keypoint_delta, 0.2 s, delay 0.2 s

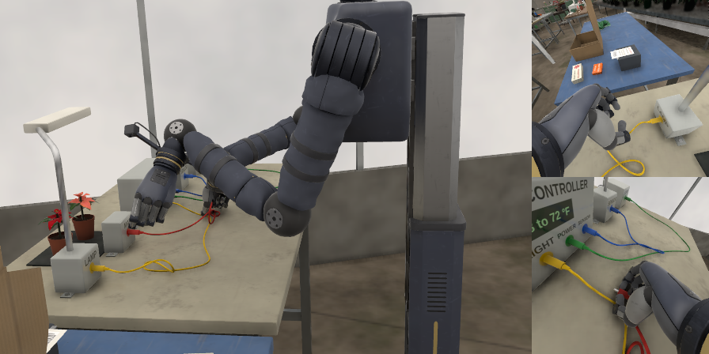R -199 574 1696, -32 95 4, 15 0 99, 2, tips 17 34 105, 18 59 107, 6 43 67, -10 41 59, -22 40 53. L -298 437 1234, -43 90 1, 1 0 100, 13, tips 17 -28 106, 17 -67 108, 7 -44 74, -10 -40 66, -21 -40 59. Base. Camera 571, -1 27 96, 100 4 0

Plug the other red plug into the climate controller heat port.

R500500500497500486502500514t500491501i499509500m500500507r500499506l501500506 L500500500500500496500500505t500500500i500499500m500500500r500500500l499500499 B500500500
